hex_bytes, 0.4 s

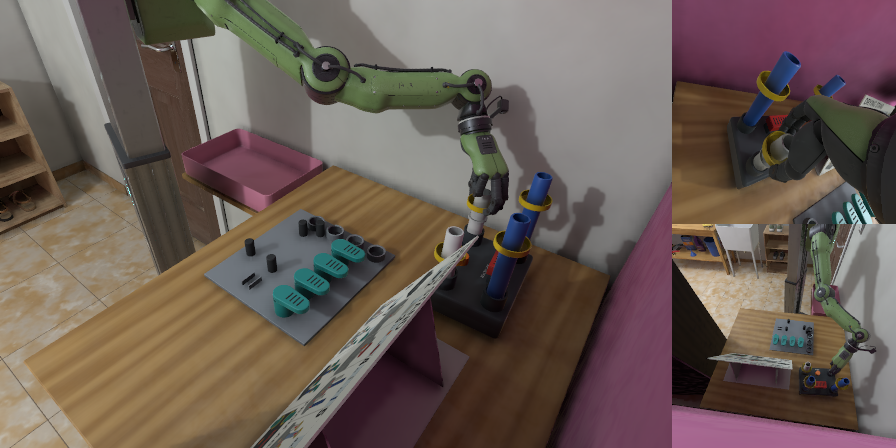R 304 492 715, 0 100 -4, 23 -4 -97, 52, tips 14 10 124, 23 76 125, 7 77 126, -10 43 56. Base. Camera 662, 0 61 79, 100 0 0

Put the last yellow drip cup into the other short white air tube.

8067F89167FE7FE7739CA800800800800800800800800800800800800800800800
